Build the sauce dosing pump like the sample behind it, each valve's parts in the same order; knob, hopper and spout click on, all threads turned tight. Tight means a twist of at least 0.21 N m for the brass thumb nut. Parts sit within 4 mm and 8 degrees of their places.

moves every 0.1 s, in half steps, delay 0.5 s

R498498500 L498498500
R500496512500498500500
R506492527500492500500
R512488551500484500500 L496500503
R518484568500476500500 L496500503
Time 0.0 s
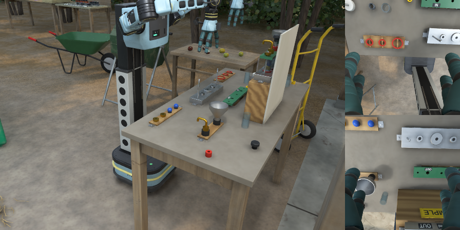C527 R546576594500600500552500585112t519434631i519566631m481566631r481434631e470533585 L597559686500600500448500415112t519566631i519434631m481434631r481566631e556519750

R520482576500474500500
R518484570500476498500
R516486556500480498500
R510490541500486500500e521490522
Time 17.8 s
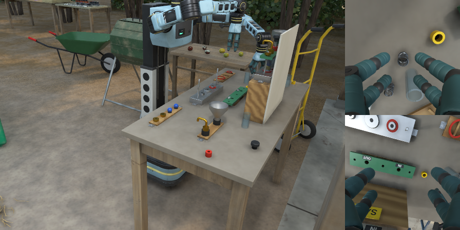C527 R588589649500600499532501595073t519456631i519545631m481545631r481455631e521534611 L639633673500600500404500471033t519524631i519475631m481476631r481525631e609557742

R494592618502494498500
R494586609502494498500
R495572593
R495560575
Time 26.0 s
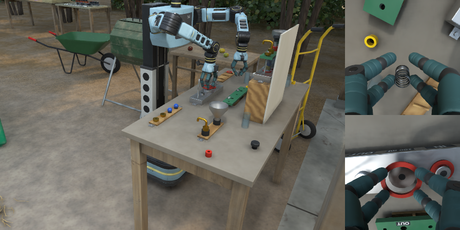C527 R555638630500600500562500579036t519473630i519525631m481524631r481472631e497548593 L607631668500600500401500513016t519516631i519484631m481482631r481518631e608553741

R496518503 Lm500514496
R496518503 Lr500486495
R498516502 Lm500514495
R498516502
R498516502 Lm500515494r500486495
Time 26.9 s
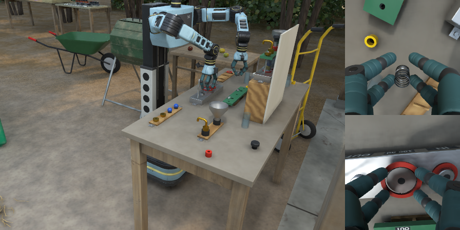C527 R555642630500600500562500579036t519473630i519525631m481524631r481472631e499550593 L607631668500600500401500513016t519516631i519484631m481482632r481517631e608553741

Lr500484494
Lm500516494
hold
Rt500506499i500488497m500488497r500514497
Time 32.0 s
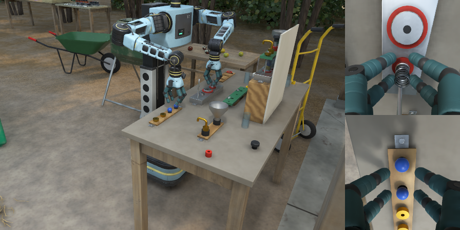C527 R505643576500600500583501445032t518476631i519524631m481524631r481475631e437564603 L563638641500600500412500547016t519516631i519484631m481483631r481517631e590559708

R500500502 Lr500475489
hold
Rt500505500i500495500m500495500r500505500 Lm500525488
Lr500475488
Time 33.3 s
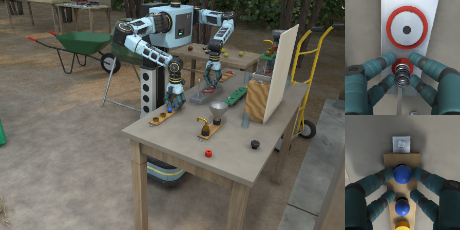C527 R505650577500600500583500445022t518482632i519520631m481518631r481482631e440563601 L562638641500600500412500547016t519516631i519484631m481483631r481517631e590559708

Rm500499500r500501500
Lm500527487r500473487
hold
Lt500507500i500493500m500520489r500480489
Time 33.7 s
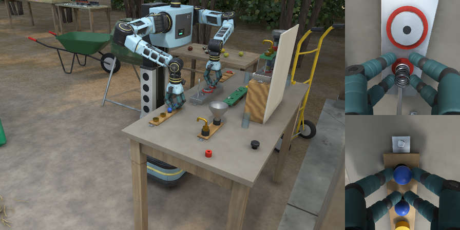C527 R505650577500600500583500445019t518483630i519518631m481508627r481492627e440563601 L562638641500600500412500547016t519516631i519484631m481483631r481517631e590559708

Lm500518490r500482490
Lm500517490r500483490
Lm500516491r500484491
Lm500515492r500485492
Lr500486493
R498490502 Lm500514494r500487494
R499474504 Lm500512495r500487495
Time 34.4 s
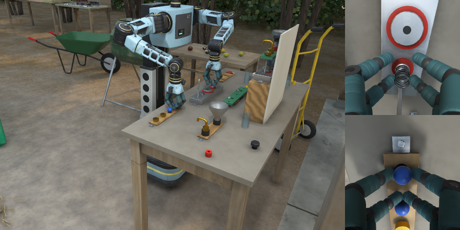C527 R505650577500600500583500445019t518483630i519518631m481508627r481493627e440563601 L562638641500600500412500547027t519522631i519479631m481483630r481517630e590559708

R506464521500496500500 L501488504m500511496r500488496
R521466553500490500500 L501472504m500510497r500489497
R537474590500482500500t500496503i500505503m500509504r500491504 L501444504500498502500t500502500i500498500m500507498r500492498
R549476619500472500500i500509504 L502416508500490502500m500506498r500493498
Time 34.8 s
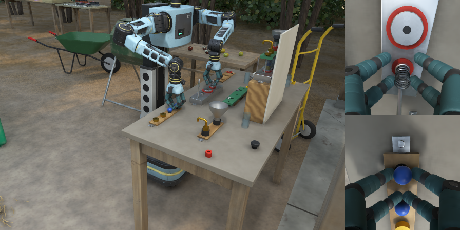C527 R505650577500600500583500445019t518483630i519518631m481508627r481493627e440563601 L562638641500600500412500547029t519523631i519477631m481483629r481518629e590559708

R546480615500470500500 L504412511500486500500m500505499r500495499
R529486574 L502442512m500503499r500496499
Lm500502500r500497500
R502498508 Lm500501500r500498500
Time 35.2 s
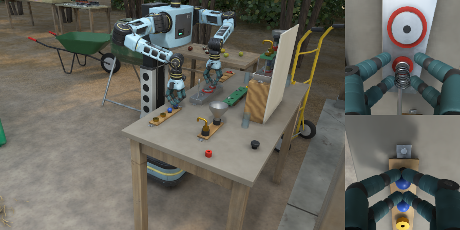C527 R507645582500600500585500448000t518491628i519507627m481508627r481493627e438564602 L563636641500600500412500547030t519523631i519477631m481483629r481518629e591558708

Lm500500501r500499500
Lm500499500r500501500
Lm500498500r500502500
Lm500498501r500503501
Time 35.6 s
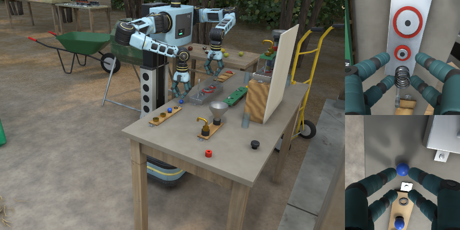C527 R514642598500600499592500461015t518484632i519516631m481516631r481485631e442563599 L563623642500600500409500542033t519525631i519475631m481482629r481518629e592552711

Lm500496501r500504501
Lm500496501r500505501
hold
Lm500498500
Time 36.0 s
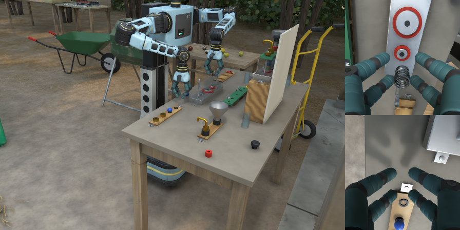C527 R514642598500600500592500461015t518484632i519516631m481516631r481484631e442563599 L563623642500600500409500542033t519525631i519475631m481480630r481519630e592552711

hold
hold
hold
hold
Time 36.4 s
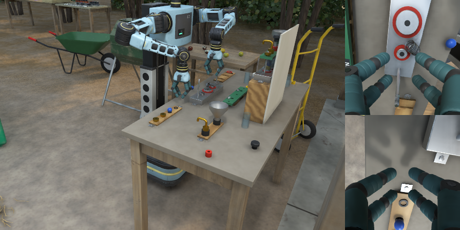C527 R515642598500600500592500461015t518484632i519516631m481516631r481484631e442563599 L563623642500600500409500542033t519525631i519475631m481477631r481523631e592552711

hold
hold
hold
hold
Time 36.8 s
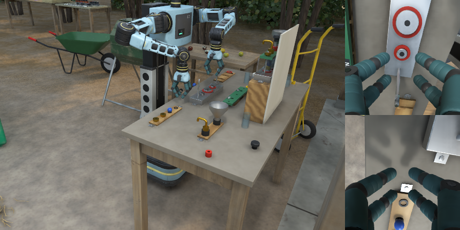C527 R515642598500600500592500461015t518484632i519516631m481516631r481484631e442563599 L563623642500600500409500542033t519525631i519475631m481475631r481525631e592552711

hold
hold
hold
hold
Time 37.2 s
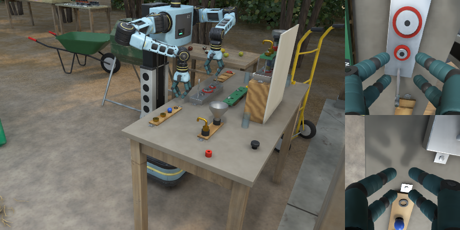C527 R515642598500600500592500461015t518484632i519516631m481516631r481484631e442563599 L563623642500600500409500542033t519525631i519475631m481475631r481525631e592552711

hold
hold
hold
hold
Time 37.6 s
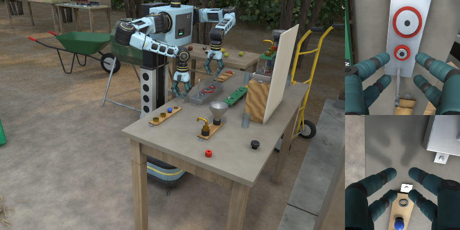C527 R515642598500600500592500461015t518484632i519516631m481516631r481484631e442563599 L563623642500600500409500542033t519525631i519475631m481475631r481525631e592552711

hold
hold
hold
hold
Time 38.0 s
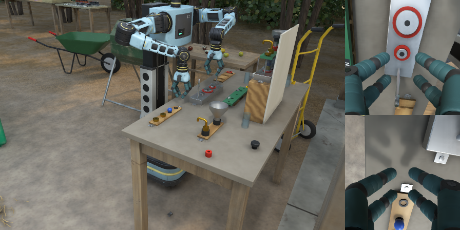C527 R515642598500600500592500461015t518484632i519516631m481516631r481484631e442563599 L563623642500600500409500542033t519525631i519475631m481475631r481525631e592552711

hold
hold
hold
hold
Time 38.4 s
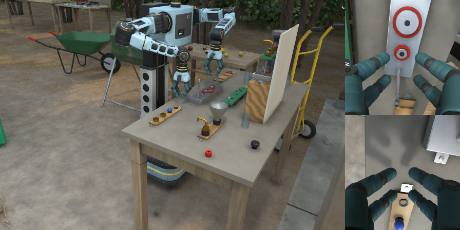C527 R515642598500600500592500461015t518484632i519516631m481516631r481484631e442563599 L563623642500600500409500542033t519525631i519475631m481475631r481525631e592552711

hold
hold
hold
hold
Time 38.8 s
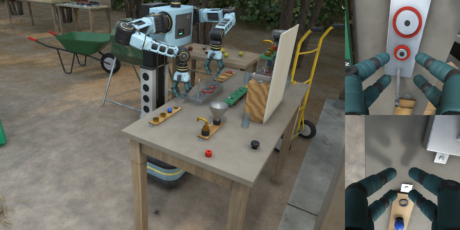C527 R515642598500600500592500461015t518484632i519516631m481516631r481484631e442563599 L563623642500600500409500542033t519525631i519475631m481475631r481525631e592552711

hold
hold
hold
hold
